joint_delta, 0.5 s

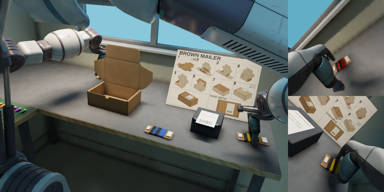R joints 15 73 -38 88 49 -27 22, 554 -631 20, 1 -12 -99, 100 4 0, 44, tips 20 14 153, 20 102 154, 9 55 93. L joints 48 22 -36 69 15 -64 25, 853 235 79, 0 15 -99, -100 -1 -1, 65, tips 21 0 153, 21 -116 155, 9 -55 93. Torso joints 567. Base. Camera -349 -413 575, 86 26 -44, 31 -95 5

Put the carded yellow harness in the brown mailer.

R505489492484509507482478t502510500i501500500m500500500 L506498500499498497500500t500500500i500500500m500500500 T499 B500500500
